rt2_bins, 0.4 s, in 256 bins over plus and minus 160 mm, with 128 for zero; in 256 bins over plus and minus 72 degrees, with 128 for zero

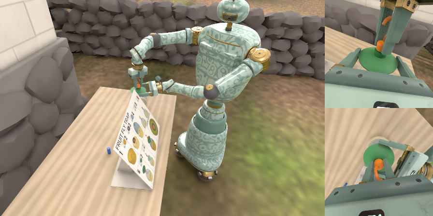R 580 -202 996, 1 -1 -100, -100 -3 -1, 26. L 582 -202 958, 89 -45 -10, -45 -89 2, 98. Base. Camera 1106 699 1631, -50 -61 -62, -80 60 5

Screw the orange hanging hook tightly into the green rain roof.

0 128 128 127 128 127 88 202 128 128 128 128 128 128 37 128 128 128
